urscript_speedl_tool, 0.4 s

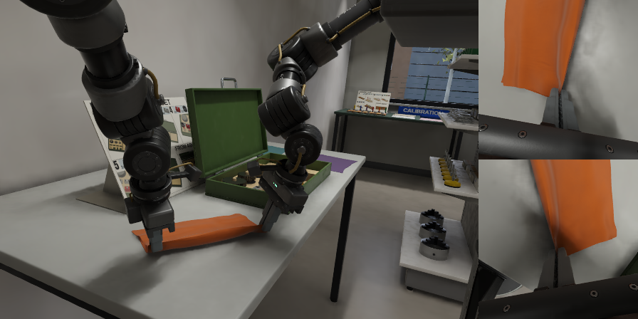R 82 321 746, -28 94 19, -46 -30 84, 2. L -139 321 624, -1 94 34, 46 31 -83, 2. Base. Camera 348, 2 23 97, 100 -7 0

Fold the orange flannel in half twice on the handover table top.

speedl(in_tool([-0.001, -0.008, 0.004, 0.00, 0.00, 0.00]), a=5) # right
rq_move(255) # right
speedl(in_tool([-0.001, 0.008, 0.003, 0.00, 0.00, 0.00]), a=5) # left
rq_move(255) # left
set_base([0.000, 0.000, 0.000])
